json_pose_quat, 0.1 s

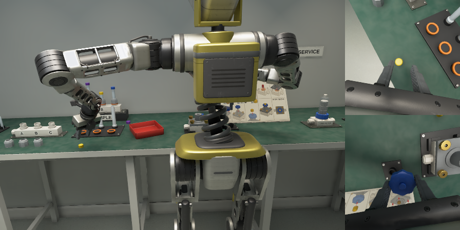R 407 -122 117, 1 0 -100, -9 100 0, 54. L 223 566 65, 35 42 -84, 77 -64 -1, 38. Base. Camera -751 155 451, 95 0 -30, -1 -100 -3
{"right": {"position": [0.407, -0.122, 0.117], "rotation": [0.003, -0.047, 0.999, -0.001], "gripper": 0.054}, "left": {"position": [0.223, 0.566, 0.065], "rotation": [0.122, -0.870, -0.404, -0.256], "gripper": 0.038}, "base": [0.000, 0.000, 0.000]}

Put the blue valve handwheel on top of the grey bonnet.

{"right": {"position": [0.400, -0.079, 0.131], "rotation": [-0.001, -0.198, 0.980, -0.002], "gripper": 0.047}}
